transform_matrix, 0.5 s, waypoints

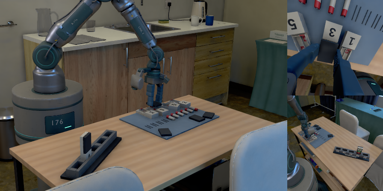R 291 423 54, 2 -8 -100, 21 -97 8, 45. Base. Camera 1773 -577 697, -80 51 -32, 53 84 2
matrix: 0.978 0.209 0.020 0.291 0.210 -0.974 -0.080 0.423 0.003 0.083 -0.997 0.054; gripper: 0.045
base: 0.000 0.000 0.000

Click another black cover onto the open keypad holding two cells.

matrix: 0.976 0.216 0.019 0.290 0.217 -0.973 -0.080 0.423 0.001 0.082 -0.997 0.050; gripper: 0.039
